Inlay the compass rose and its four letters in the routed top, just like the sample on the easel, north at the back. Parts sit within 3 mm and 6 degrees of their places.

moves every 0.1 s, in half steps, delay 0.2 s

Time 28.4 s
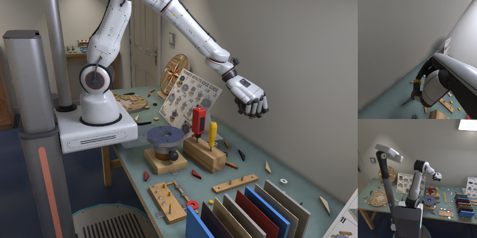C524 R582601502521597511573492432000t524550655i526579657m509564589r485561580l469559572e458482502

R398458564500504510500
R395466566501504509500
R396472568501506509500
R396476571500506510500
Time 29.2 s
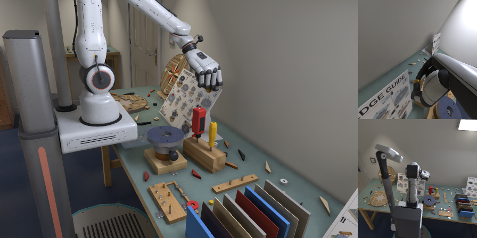C524 R538585531515598508567496426000t524550655i526579657m509564589r485561580l469559572e425476497

R399500578502506510500
R401500579501504509500
R401502579501504509500
R403502580502506510500
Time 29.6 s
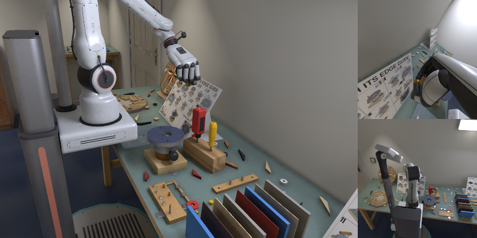C524 R515584547512599508564499423000t524550655i526579657m509564589r485561580l469559572e422477494

R403500585502506510500
R405500584502506510500
R406500585502506510500
R408502584501504509500t501506497i501496498
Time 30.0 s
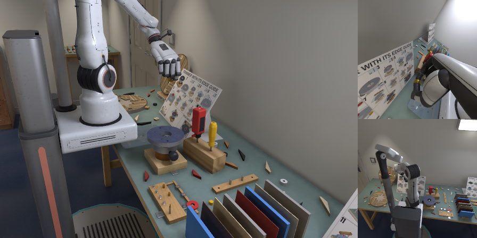C524 R494584565508599508560501420000t524550655i526579657m509564589r485561580l469559572e426476498

R409506586501504509500
R410510588503506508500
R411514589504506509500
R413522588504506509500
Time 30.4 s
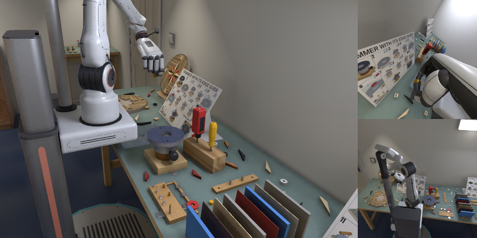C524 R473585583504600507557504418000t525550654i526579657m509564589r485561580l469559572e429477511

R414528587503506508500
R419536586503504508500
R420544588503504508500
R422552584505506507500
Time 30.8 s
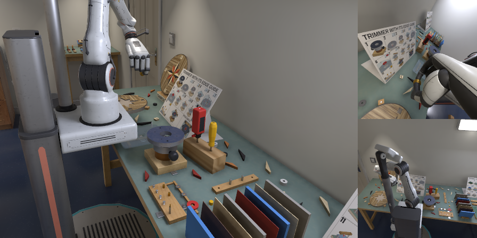C524 R453589602500600508552506415000t525550654i526579657m509564589r485561580l469559572e427482528

R425560582505506507500
R430568578505504507500
R436578576505504507500
R442588567505504507500
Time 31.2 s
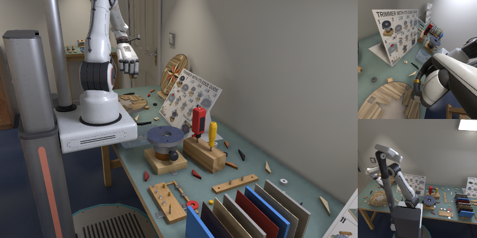C524 R436600621497600508548508413000t525550654i526579657m509564589r485561580l469559572e423492548

R453594558
R465592544505502504500
R476586532
R485576520
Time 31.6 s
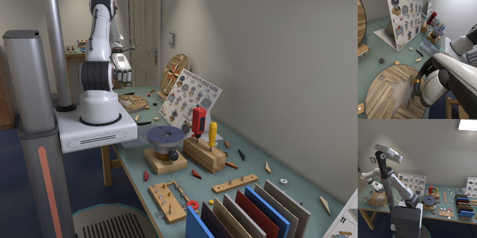C524 R423619635494600508546510412000t525550654i526579657m509564589r485561580l469559572e418507564

R492562510
R498544504504500502500
R500528500
R502516499
